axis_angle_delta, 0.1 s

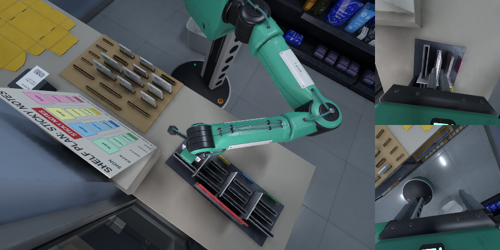R 378 -440 340, 0 0 -100, 0 -100 0, 110. L 469 529 113, 0 0 -100, -94 -33 0, 7. Base. Camera 591 595 795, -23 -24 -94, -86 51 8

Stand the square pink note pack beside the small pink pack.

right position: 0.0 0.0 0.0
left position: 0.0 0.0 -0.6; rotation: 0.76 -0.66 0.01 0.1; gripper: 0.0
base: 0.0 0.0 0.0
